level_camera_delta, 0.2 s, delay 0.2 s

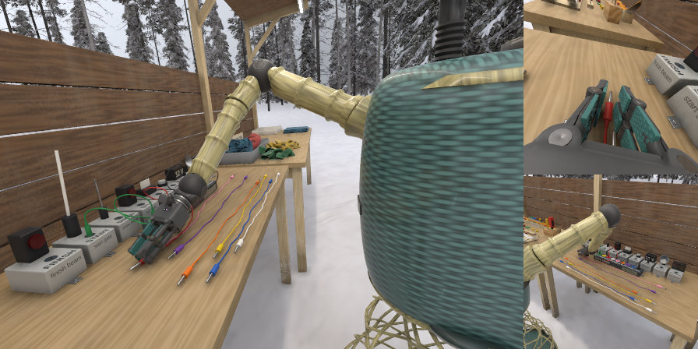R -335 336 586, -43 47 -77, -87 1 49, 22. Base. Camera 368, -2 26 97, 100 9 0

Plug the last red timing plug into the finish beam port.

R502504502
